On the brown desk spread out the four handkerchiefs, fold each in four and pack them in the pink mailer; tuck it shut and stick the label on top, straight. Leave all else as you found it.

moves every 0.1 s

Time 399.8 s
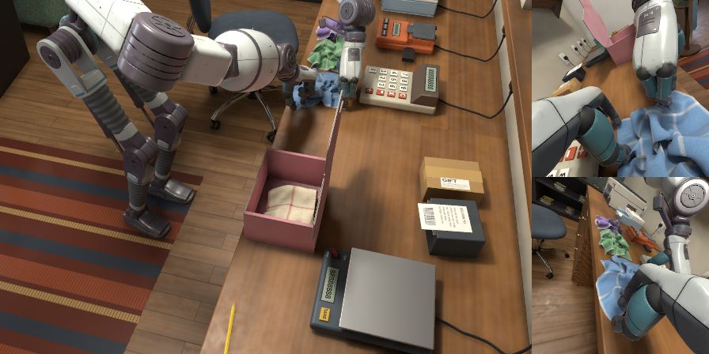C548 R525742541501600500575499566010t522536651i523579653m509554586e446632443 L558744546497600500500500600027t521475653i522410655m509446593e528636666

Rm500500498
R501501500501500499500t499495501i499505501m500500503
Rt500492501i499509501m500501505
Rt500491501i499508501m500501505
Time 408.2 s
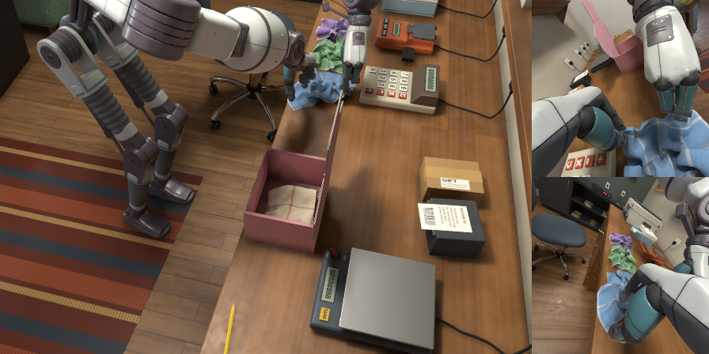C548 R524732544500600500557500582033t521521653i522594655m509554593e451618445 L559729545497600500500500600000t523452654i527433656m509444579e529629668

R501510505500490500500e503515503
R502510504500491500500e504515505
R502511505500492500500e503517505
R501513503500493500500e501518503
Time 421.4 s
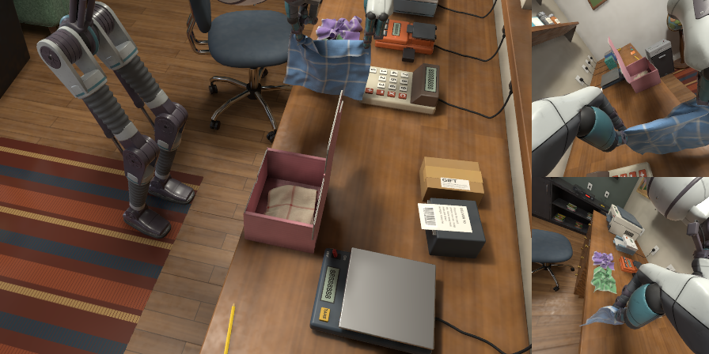C548 R523688550500600500568500573000t517550653i531562655m509556579e445589444 L569690538496600501508500600000t523452654i527433656m509444579e530614664

R501522486500497500500 L503522485500501499500
R499522479500497500500e493513491 L501522480
R498522477501497500500e491512490 L499521477
R498521477 L499521477
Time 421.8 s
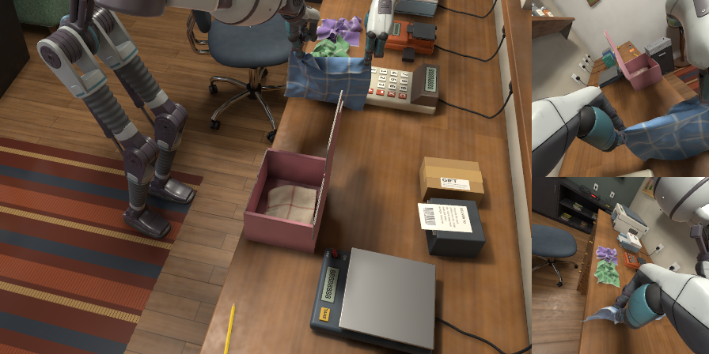C548 R523698542500600500565500576000t517550653i531562655m509556579e443595441 L569699530497600501509500600000t523452654i527433656m509444579e533618656

R498521478500498500500 L498522478
R497520478 L498520478
R496520479 L498519478e504508478
R495520478500499500500 L496519478e503507479
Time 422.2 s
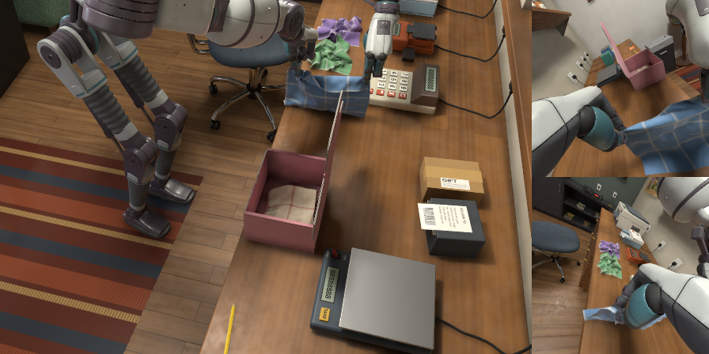C548 R522706533500600500563500577000t517550653i531562655m509556579e438601436 L568707521496600501509500600000t523452654i527433656m509444579e534623647

R495520479 L495520479e503509478
R495520479 L495520479e502510479
R495521480 L495521480e501511480
R495521479 L495521480e501512479
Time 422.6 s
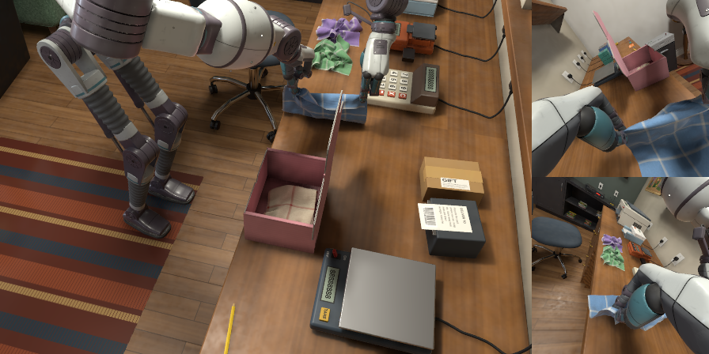C548 R519715524500600501563499578000t517550653i531562655m509556579e433607432 L566716512496600501509499600000t523452654i527433656m509444579e535627638

R495521480 L495521480e500512479
R494522480 L495522480e500513479
R495521480 L495521480e499513480
R494523481 L494523481e498514479
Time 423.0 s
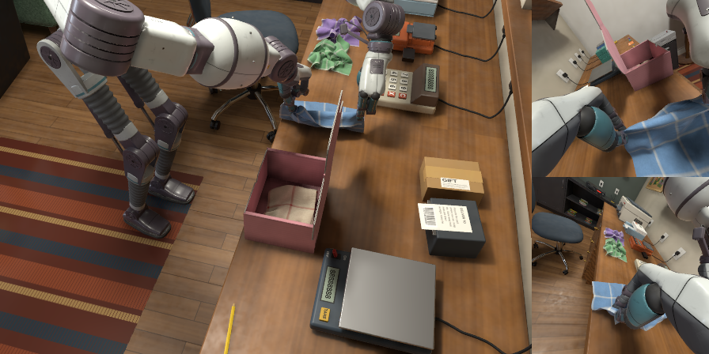C548 R517724516500600501563500578000t517550653i531562655m509556579e428614429 L564725503496600501509500600000t523452654i527433656m509444579e535633629

R496522480 L496522482e498513479
R495522481 L495522481
R494523481 L495524481
R495521480e491513496 L496520481
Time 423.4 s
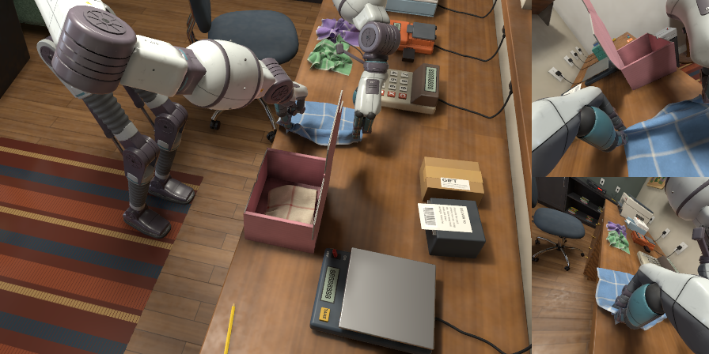C548 R515733507500600501563499578000t517550653i531562655m509556579e424621426 L562735495496600501509500600000t523452654i527433656m509444579e533639620

R495520482 L495519483
R496517485499500500500 L496517485
R497512489 L498512489
R498507494 L498507493
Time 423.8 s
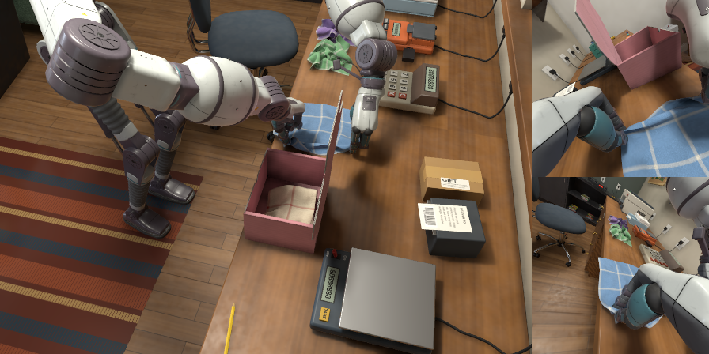C548 R513741501500600500563500578000t517550653i531562655m509556579e420625425 L560742489496600501509500600000t523452654i527433656m509444579e531645613

L500502497
hold
R500500500
hold
